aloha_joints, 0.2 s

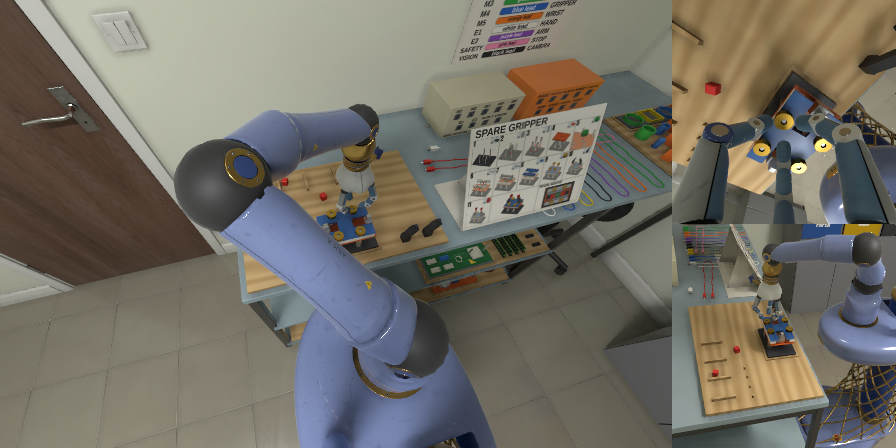R joints -58 48 -84 122 54 64 122, 430 -31 133, 1 0 -100, -100 -8 -1, 30, tips 0 -23 146, 20 12 146, -20 11 146. Torso joints 518. Base. Head -15 57. Camera 7 133 729, 52 -14 -84, -27 -96 0
[-1.009, 0.830, -1.459, 2.128, 0.951, 1.124, 2.129, 0.21, 0.000, -0.023, 0.146, 0.020, 0.012, 0.146, -0.020, 0.011, 0.146, 0.518, 0.000, 0.000, 0.000, -0.269, 0.999]

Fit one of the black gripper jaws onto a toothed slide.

[-1.002, 0.811, -1.459, 2.137, 0.935, 1.112, 2.070, 0.28, 0.000, -0.028, 0.146, 0.024, 0.014, 0.146, -0.024, 0.014, 0.146, 0.518, 0.000, 0.000, 0.000, -0.269, 0.999]
